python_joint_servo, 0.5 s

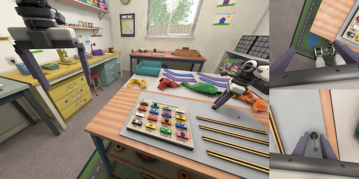R joints 96 73 -91 52 -83 90 -59, 466 -631 43, 13 10 -99, 62 -78 0, 38. L joints 139 19 -121 70 -44 97 -140, 487 147 277, 0 0 -100, 0 -100 0, 128. Torso joints 199. Base. Camera 157 -20 430, 83 -19 -53, -22 -97 0
right.servo_j([1.667, 1.272, -1.580, 0.905, -1.454, 1.566, -1.031])
right.gripper.move(0.038)
left.servo_j([2.432, 0.338, -2.117, 1.220, -0.767, 1.699, -2.436])
left.gripper.move(0.128)
torso.move(0.199)
base.move(0.000, 0.000, 0.000)

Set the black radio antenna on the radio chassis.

right.servo_j([1.642, 1.275, -1.583, 0.909, -1.444, 1.542, -1.034])
right.gripper.move(0.000)
